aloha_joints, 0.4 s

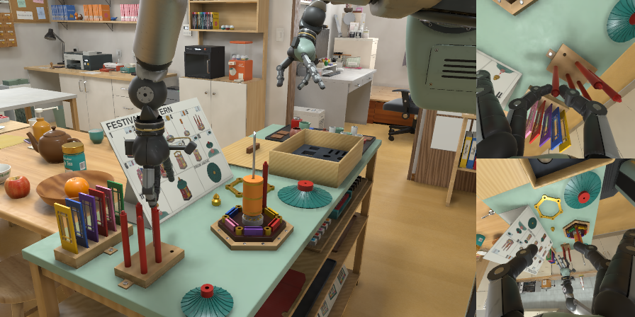R joints 124 76 -124 97 -70 32 -50, 503 -395 1127, 11 48 -87, -97 24 1, 59, tips 0 -39 145, 23 102 130, 0 37 146, -23 102 129. L joints 98 22 -127 79 -59 12 86, 597 186 941, 0 2 -100, -46 89 2, 7, tips 0 13 144, 23 -99 132, 0 -12 146, -23 -99 132. Torso joints 850. Base. Camera 78 792 1310, 43 -84 -33, -89 -46 1
[1.704, 0.386, -2.209, 1.383, -1.024, 0.216, 1.496, 0.06, 0.000, 0.013, 0.144, 0.023, -0.099, 0.132, 0.000, -0.012, 0.146, -0.023, -0.099, 0.132, 2.157, 1.325, -2.163, 1.698, -1.216, 0.558, -0.879, 0.47, 0.000, -0.039, 0.145, 0.023, 0.102, 0.130, 0.000, 0.037, 0.146, -0.023, 0.102, 0.129, 0.850, 0.000, 0.000, 0.000]

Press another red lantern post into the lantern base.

[1.722, 0.393, -2.201, 1.397, -1.041, 0.222, 1.497, 0.00, 0.000, -0.012, 0.129, 0.023, -0.088, 0.140, 0.000, 0.027, 0.120, -0.023, -0.088, 0.140, 2.158, 1.325, -2.163, 1.699, -1.216, 0.558, -0.879, 0.47, 0.000, -0.039, 0.145, 0.023, 0.102, 0.130, 0.000, 0.037, 0.146, -0.023, 0.102, 0.130, 0.850, 0.000, 0.000, -0.001]
